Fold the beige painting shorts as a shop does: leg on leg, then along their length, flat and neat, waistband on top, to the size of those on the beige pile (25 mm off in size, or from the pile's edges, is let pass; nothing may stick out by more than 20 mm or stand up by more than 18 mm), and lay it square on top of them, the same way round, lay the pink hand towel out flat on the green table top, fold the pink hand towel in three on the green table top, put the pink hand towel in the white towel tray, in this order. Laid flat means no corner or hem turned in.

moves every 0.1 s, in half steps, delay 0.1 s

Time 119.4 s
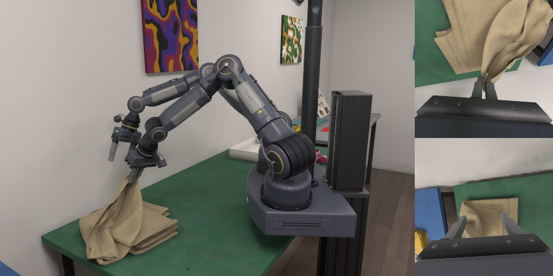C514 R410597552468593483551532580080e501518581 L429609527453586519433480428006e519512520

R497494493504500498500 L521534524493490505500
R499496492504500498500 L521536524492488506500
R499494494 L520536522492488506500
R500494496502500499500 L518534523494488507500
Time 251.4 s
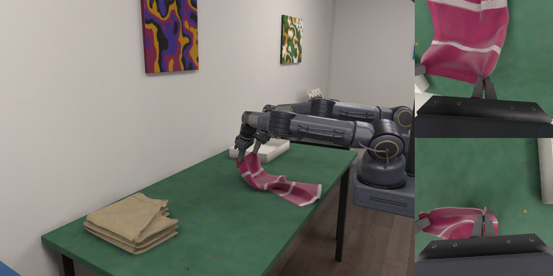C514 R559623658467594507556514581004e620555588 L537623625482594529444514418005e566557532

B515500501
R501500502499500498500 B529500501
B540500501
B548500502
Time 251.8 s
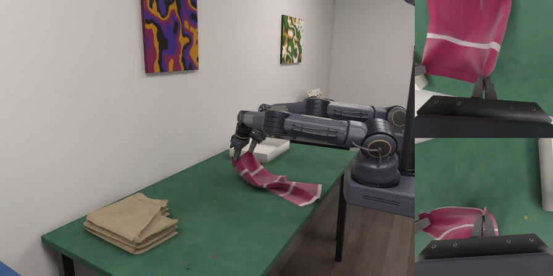C514 R552623662467594507556514582004e615556592 L530623629482594529444514418005e560558536

B552501502
B551501502
B545500502
B536500502
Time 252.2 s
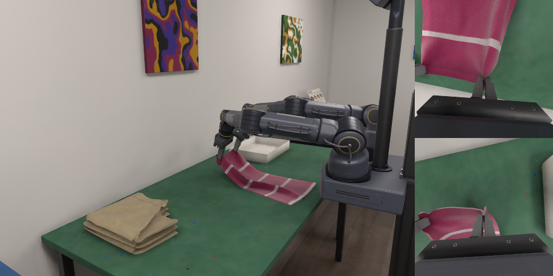C514 R533623674467594506556514582004e597556604 L511623641482594528445514418005e543558547

B523500501
B510500500
hold
hold
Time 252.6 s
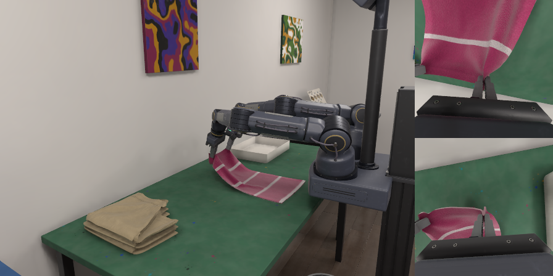C514 R526623678467594506555514582004e588555609 L504623645482594528445514418005e533557553

hold
hold
hold
hold
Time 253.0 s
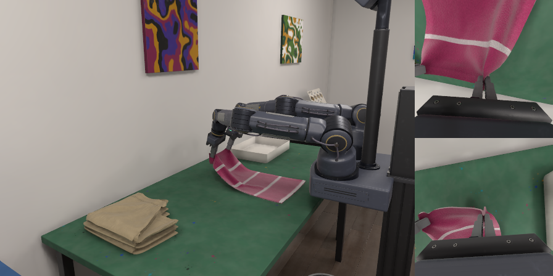C514 R526623678467594506555514582004e588555609 L504623645482594528445514418005e534557553

hold
R500502500 L498502501
R494506502 L494506502
R491510504502500499500 L491510504499500503500
R489514505 L489514505
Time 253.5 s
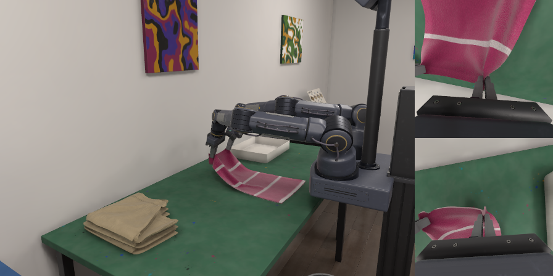C514 R525624678467594506555514582004e588556610 L503624646482594528445514418005e534558553

R487518506504502500500 L485518506499502503500
R485522506 L482520508497502503500
R483522507504502500500 L483522507
R483522507 L483522507500500504500
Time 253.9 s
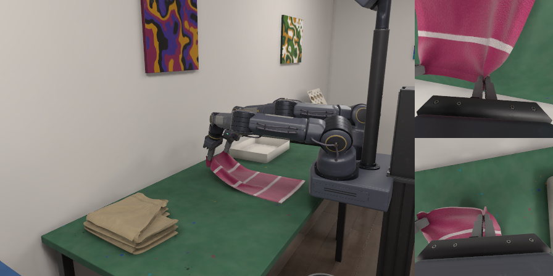C514 R522628680468594509556512582004e587560612 L499628647480594527444512418005e534561557

R485522504504500500500 L483524505498500505500
R487524506504500500500 L485524506498500505500
R485524506505500502500 L485524506498500505500
R485524506505500502500 L486524504498500505500
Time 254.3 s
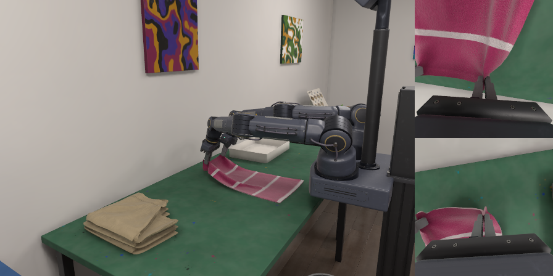C514 R518633681468594511556509582004e587564615 L495633648478594526444510418005e535565560

R486524504504502500500 L486524504498500505500
R486526504506502499500 L487526506498500505500
R489528505 L489526505498500505500
R490526507504500500500 L491526504498500505500
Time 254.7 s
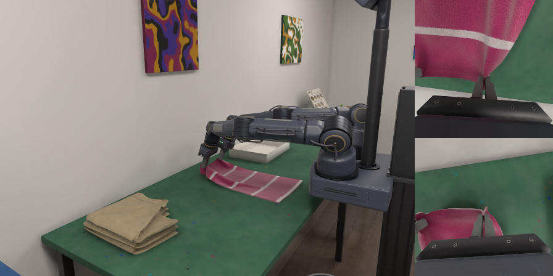C514 R515638682468593514557507582004e586569617 L492639649475594525443507418005e536569564

R492526506506500498500 L488526503497500503500
R493526505506500498500 L490526502495500504500
R493524505506500498500 L493524503495500504500
R495522504 L497522503495500504500
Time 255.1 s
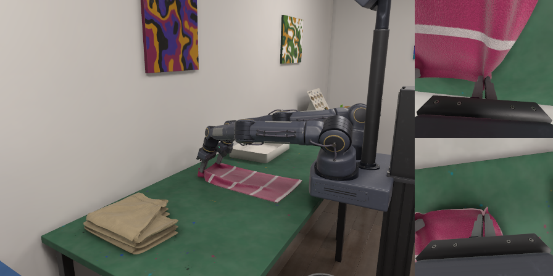C514 R512645683469593518557503582004e587574620 L489646650472593523443503418005e538573568

R498516501504500498500 L496516502
R500510500 L498510501
hold
hold
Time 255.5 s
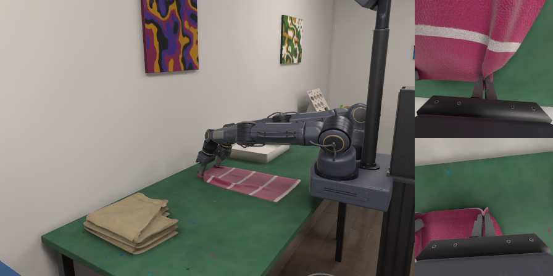C514 R511649684470593520557500582004e587577622 L488650651471593521443500418005e540576571

L502498499498500501500
hold
hold
hold
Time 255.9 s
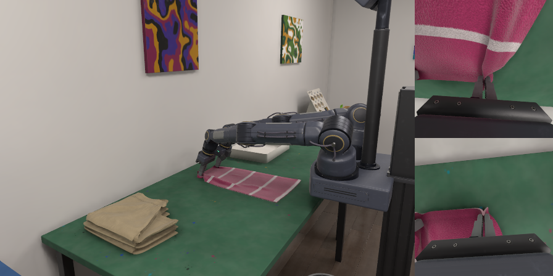C514 R510650684470593520557500582004e587578623 L488650651471593520443500418005e541576572

hold
hold
L503500497
hold
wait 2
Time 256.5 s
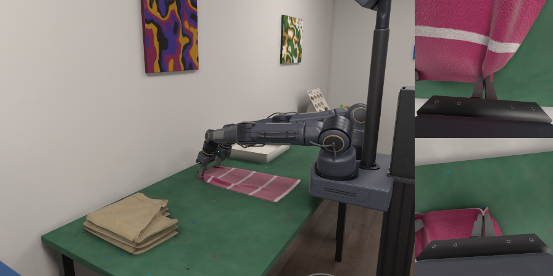C514 R510650684470593520557500582004e587578623 L488650651471593520443500418005e540576571

hold
L502500499
hold
R503502501
R503502501499500498510 L502502499500500500510
R504502498499500498504 L502502499500500500503
R504502498500500500507 L502500499500500500506
R504500500
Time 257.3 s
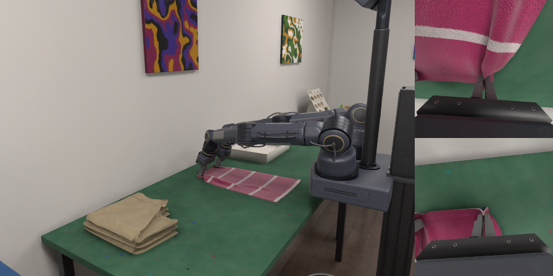C514 R510650684471593520557500582010e587578624 L488650651471593520443500418012e540576571

R505496502500500500503 L503498497501500502506
R505498502 L499500494
R506500504500500500505 L497500493500500500505
R506502504 L499500494
